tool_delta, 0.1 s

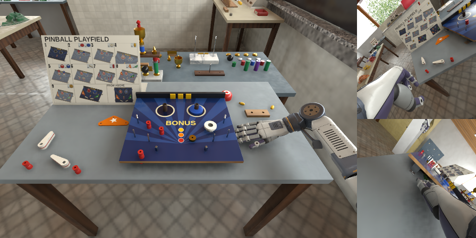R 304 569 435, -27 96 8, -96 -27 -4, 29, tips 55 104 74, 27 143 97, 4 153 102, -17 144 97, -40 123 85. L -499 324 142, 0 100 0, 11 0 -99, 15, tips 16 -26 124, 15 -68 126, 6 -44 74, -10 -40 66, -21 -39 60. Base. Head -13 44. Camera 1331, 0 69 72, 100 0 0

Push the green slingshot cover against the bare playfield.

R504526522493505503485t500500500i500499500m503489510r500500500l500500500 L500499500500500500500t500500500i500500500m500500500r500500499l500500500
